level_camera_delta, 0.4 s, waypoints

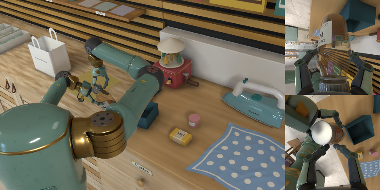R -209 661 963, 1 100 0, 83 0 56, 6, tips 0 -11 96, 0 7 97. L -213 718 964, 86 47 -21, 24 0 97, 51, tips 0 34 95, 0 -28 96. Camera 877, -5 59 80, 100 8 0

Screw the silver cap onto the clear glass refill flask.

R497484501500477500557t500471498i500525500 L500499499501500500486t500462489i500543477
